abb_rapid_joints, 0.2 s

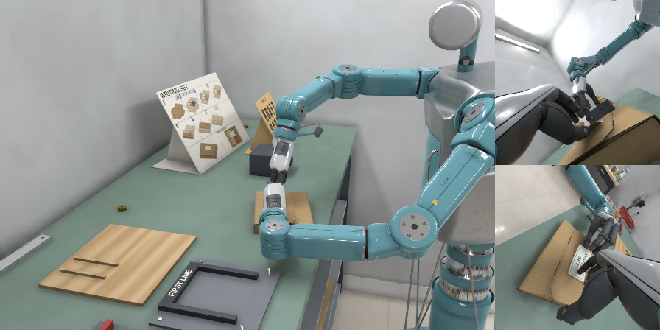R joints 103 -1 -102 63 100 -54 -22, 555 88 53, 11 -20 -97, 16 97 -18, 51, tips 15 3 124, 15 93 125, 6 44 74. L joints 46 37 -27 61 139 -78 -88, 551 202 60, 11 -83 -55, -17 53 -83, 18, tips 16 -31 124, 21 -63 126, 4 -63 126. Torso joints 257. Base. Camera 431 1319 583, 16 -92 -35, -99 -17 -1
T_ROB_R: MoveAbsJ [102.6,-0.9,-101.6,63.1,99.7,-53.6,-21.6], vmax, fine, tool0;
T_ROB_R: g_MoveTo 50.6;
T_ROB_R: Set_thumb [15.4,2.8,124.3];
T_ROB_R: Set_index [14.9,92.8,125.0];
T_ROB_R: Set_middle [6.1,43.9,74.3];
T_ROB_L: MoveAbsJ [46.4,36.7,-27.3,60.9,138.8,-77.6,-88.4], vmax, fine, tool0;
T_ROB_L: g_MoveTo 17.8;
T_ROB_L: Set_thumb [15.8,-30.6,124.4];
T_ROB_L: Set_index [20.8,-63.4,125.5];
T_ROB_L: Set_middle [4.2,-63.4,125.8];
Set_torso [256.6];
Set_base [0.0,0.0,0.0];

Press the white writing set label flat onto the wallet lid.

T_ROB_R: MoveAbsJ [102.4,-1.5,-102.1,62.2,99.6,-54.2,-21.9], vmax, fine, tool0;
T_ROB_R: g_MoveTo 51.2;
T_ROB_R: Set_thumb [15.3,2.8,124.4];
T_ROB_R: Set_index [16.1,94.1,124.6];
T_ROB_R: Set_middle [6.1,43.9,74.4];
T_ROB_L: MoveAbsJ [46.5,37.0,-27.1,60.5,138.9,-78.2,-88.4], vmax, fine, tool0;
T_ROB_L: g_MoveTo 18.0;
T_ROB_L: Set_thumb [14.7,-30.4,124.4];
T_ROB_L: Set_index [20.8,-64.0,125.7];
T_ROB_L: Set_middle [4.2,-63.5,125.8];
Set_base [0.1,-0.1,0.0];
